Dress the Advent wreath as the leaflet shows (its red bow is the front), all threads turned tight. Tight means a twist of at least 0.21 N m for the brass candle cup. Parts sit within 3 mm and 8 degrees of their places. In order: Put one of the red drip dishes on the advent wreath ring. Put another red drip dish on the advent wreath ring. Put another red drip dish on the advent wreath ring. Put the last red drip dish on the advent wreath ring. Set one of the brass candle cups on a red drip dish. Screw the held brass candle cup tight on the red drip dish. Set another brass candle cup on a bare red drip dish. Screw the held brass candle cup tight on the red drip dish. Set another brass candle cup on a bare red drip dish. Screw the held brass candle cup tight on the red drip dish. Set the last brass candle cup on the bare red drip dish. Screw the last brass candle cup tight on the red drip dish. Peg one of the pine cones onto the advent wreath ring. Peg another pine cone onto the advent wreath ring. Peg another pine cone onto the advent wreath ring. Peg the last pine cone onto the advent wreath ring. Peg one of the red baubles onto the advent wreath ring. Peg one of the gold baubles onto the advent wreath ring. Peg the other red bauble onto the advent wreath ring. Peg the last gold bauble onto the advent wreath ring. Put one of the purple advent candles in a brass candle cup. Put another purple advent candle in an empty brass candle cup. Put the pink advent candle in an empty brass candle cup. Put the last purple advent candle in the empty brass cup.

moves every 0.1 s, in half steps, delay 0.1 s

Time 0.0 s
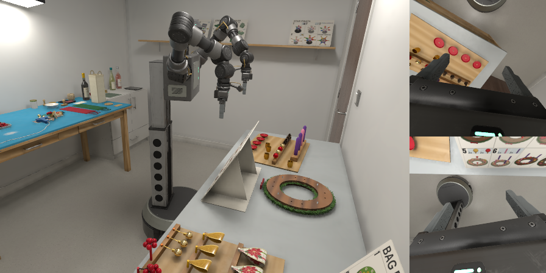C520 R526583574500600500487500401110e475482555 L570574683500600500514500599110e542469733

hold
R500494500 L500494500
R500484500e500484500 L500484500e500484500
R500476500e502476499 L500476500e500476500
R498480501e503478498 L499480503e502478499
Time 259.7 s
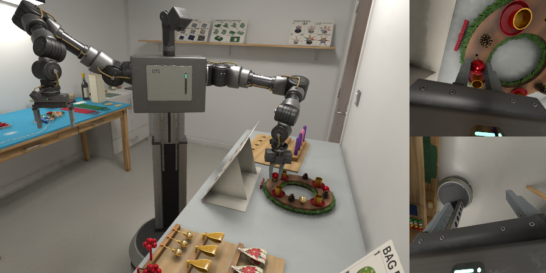C520 R357580497500600500401500484110e325478541 L584638510500600501599500485028e611544559

hold
hold
hold
L497508502
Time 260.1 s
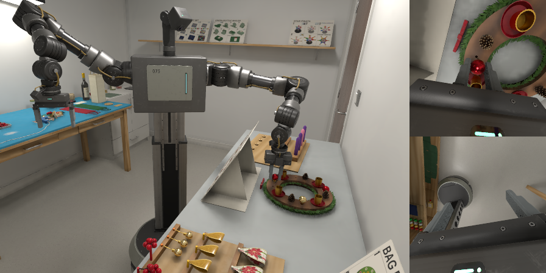C520 R357579498500600500401500484110e325478541 L585639510500600500599500486028e611545559

L495516504
L497520502
L497520500
L499520498
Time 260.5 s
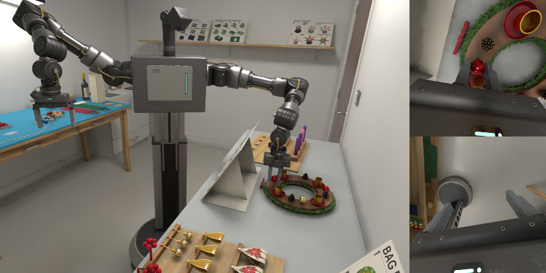C520 R357579498500600500401500484110e325478541 L584642511500600500599500486028e611546558

L498520501
L500516500
L500512500
hold
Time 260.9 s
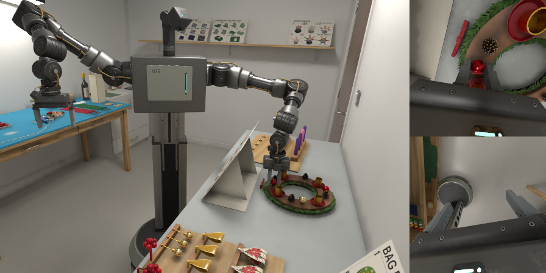C520 R357579498500600500401500484110e325478541 L584645511500600500599500486028e610548558

hold
hold
L500502500500500500513
hold
hold
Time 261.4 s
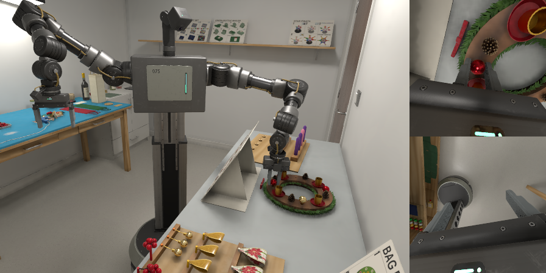C520 R357579498500600500401500484110e325478541 L584646511500600500599500486028e610548557

hold
L500498500
L501478502
L501458504
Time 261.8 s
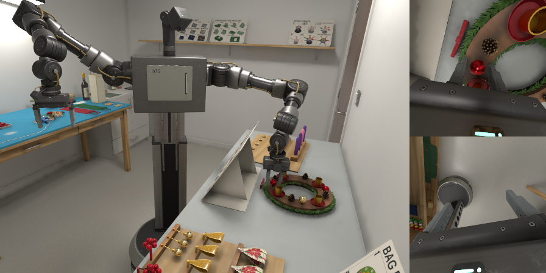C520 R357579498500600500401500484110e325478541 L584646511500600500599500486041e610548557

L508442521
L516440545
L530454575
L539476596502500499503
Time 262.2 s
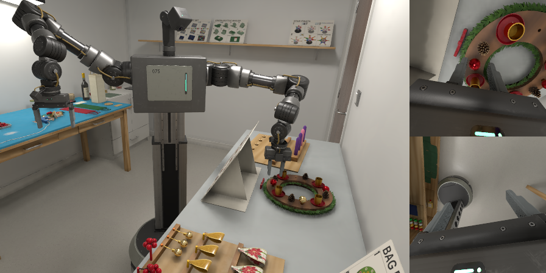C520 R357580497500600500401500484110e325478541 L586634516500600499599500486041e613544564

L542492608
L542498611
L542500608
L541500606
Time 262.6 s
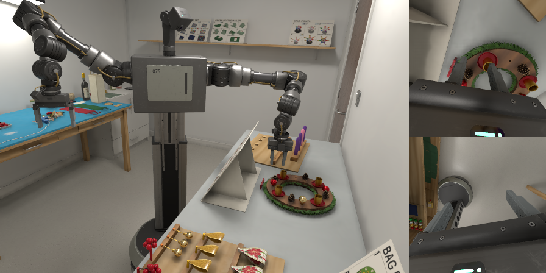C520 R357579498500600500401500484110e325478541 L594633538500600500599500486044e617540585

L541500609
L542500608
Re500498500 L544500609e478478618
L542500608e471480616
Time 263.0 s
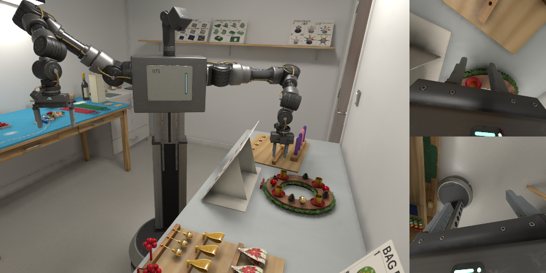C520 R357579498500600500401500484110e325478541 L603633560501600500599500486044e616536609

L542500608e465482608
L542500611
L542500608
L542500608
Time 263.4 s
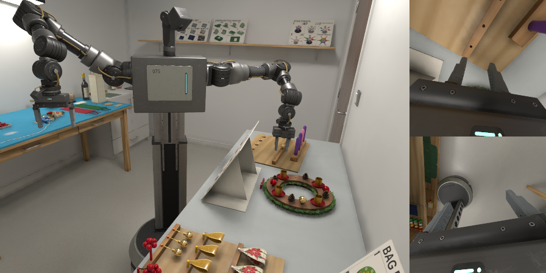C520 R357579498500600500401500484110e325478541 L611633582500600500599500486044e609531631

L542500608e454480576
L544500609e452486573
L542502608
L540504605
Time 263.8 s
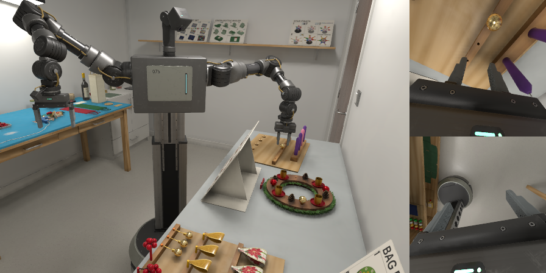C520 R357579498500600500401500484110e325478541 L621633607500600500599500486044e598526650

L531514582
L523522555
L512518526500500500500
hold
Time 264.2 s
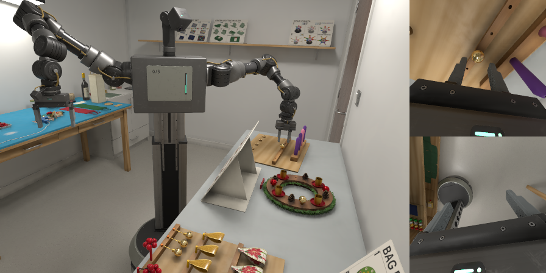C520 R357579498500600500401500484110e325478541 L626636620500600500599500486044e595526654

hold
hold
hold
L497516500
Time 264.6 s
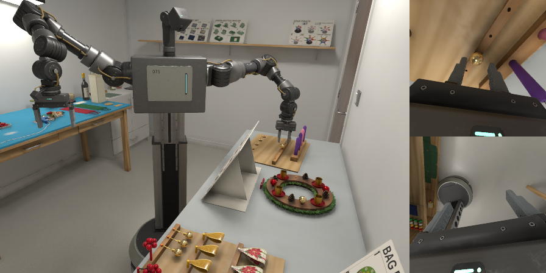C520 R357579498500600500401500484110e325478541 L626636620500600500599500486044e595526654

L496534501
L497538500
L500528500e505522496
L500520500e503518498
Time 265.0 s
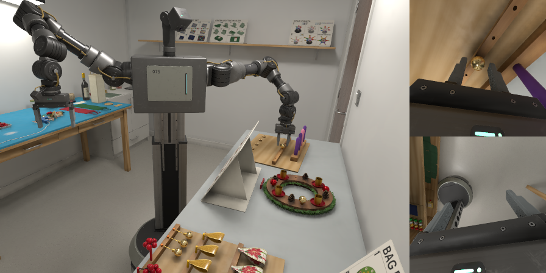C520 R357579498500600500401500484110e325478541 L626643620500600500599500486044e596530653

L497516500e502516499
L497510500e502506499
Le500502500
hold
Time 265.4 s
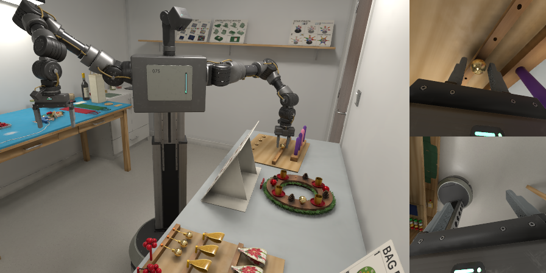C520 R357579498500600500401500484110e325478541 L625645620500600500599500486044e596532653

L500500500500500500460
L500500500500500500460
L500500500500500500460
L500500500500500500464
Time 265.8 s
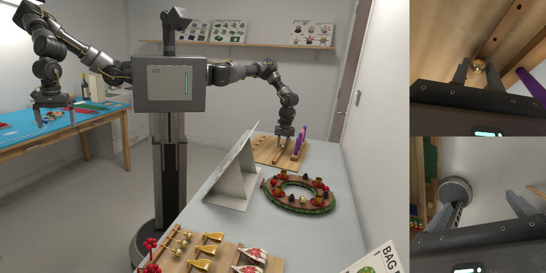C520 R357579498500600500401500484110e325478541 L625645620500600500599500486030e596532653

hold
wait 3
L500476500
L500452493500504500500
L496442468500516500500
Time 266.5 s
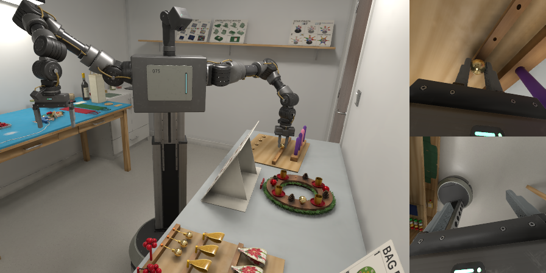C520 R357579498500600500401500484110e325478541 L625644620500600500599500486028e596531653

L494448438500530500500
L493466416500538500500
L493482406500540500500e536500451
L491494404500540500500e538512444
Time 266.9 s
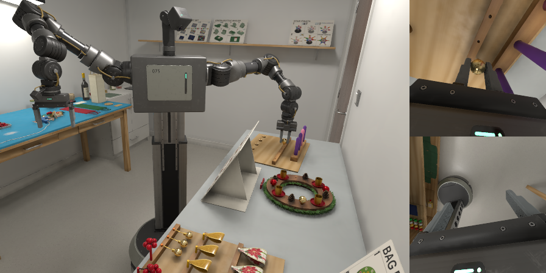C520 R357580498500600500401500484110e325478541 L624633607500600500594500465028e600525646

L491498404500540500500e539516439
L491500404500540500500e540518430
L490498403500540500500e538516430
L490498403500538500500e535516427
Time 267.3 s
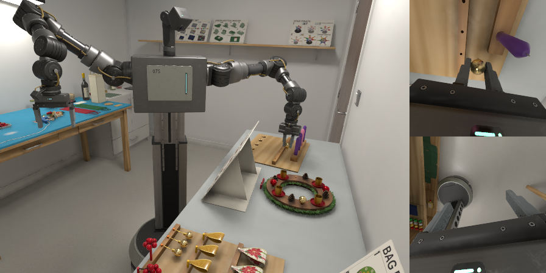C520 R357579498500600500401500484110e325478541 L623633590500600500582500443028e606528637

L491500404500538500500e531522427
L493500403500540500500
L491502404500540500500
L491500404500540500500
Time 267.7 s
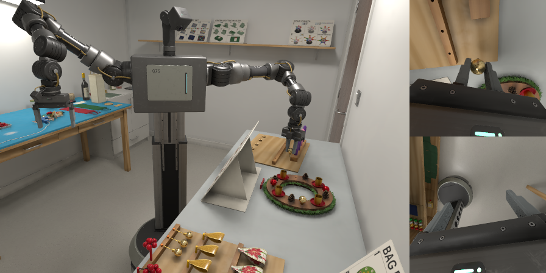C520 R357580498500600500401500484110e325478541 L621632570500600500564500423028e613532622

L491500404500540500500
L490500406500540500500
L491502404500538500500
L491504404499538498500
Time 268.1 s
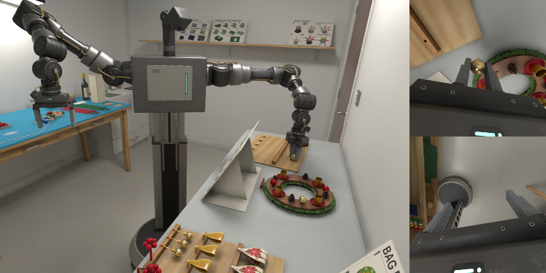C520 R357579498500600500401500484110e325478541 L619632551500600500539500408028e617536605

L492510409499538498500
L493524433500534500500
L495536464500528500500
L499530488499516498500
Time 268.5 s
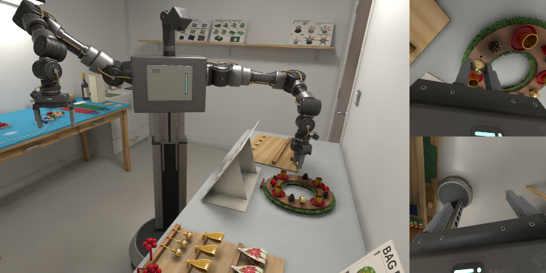C520 R357579497500600500401500484110e325478541 L618635533500600500514500401028e617541588

L500512497
hold
L500498500500500500500
hold
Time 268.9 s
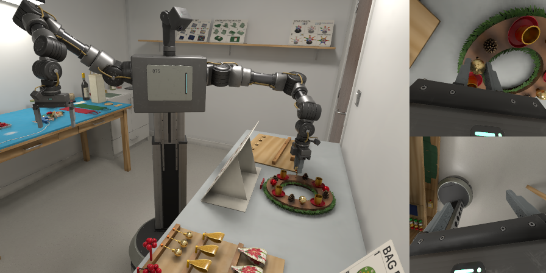C520 R357579498500600500401500484110e325478541 L618639532501600500507500400028e617542586

hold
hold
L497508502
L494516502
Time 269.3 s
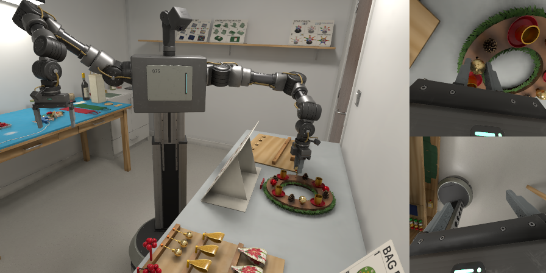C520 R357580497500600500401500484110e325478541 L618639531501600500507500400028e617542586

L496520501
L500520500
L500518500
L500518500
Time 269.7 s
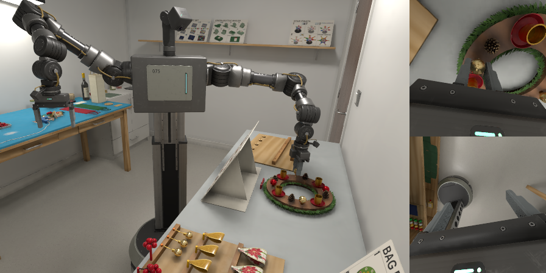C520 R357579498500600500401500484110e325478541 L617642532501600500507500400028e617544585

L500516500
L500512500
L500506500
hold
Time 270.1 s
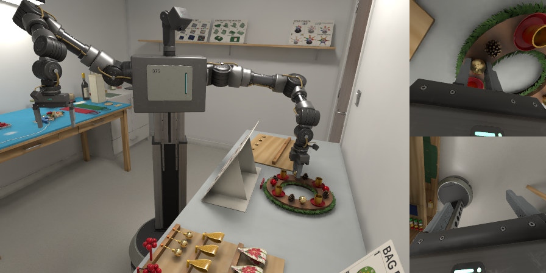C520 R357579498500600500401500484110e325478541 L617645532501600500507500400028e617545584

hold
hold
L500502500501500502513
hold
hold
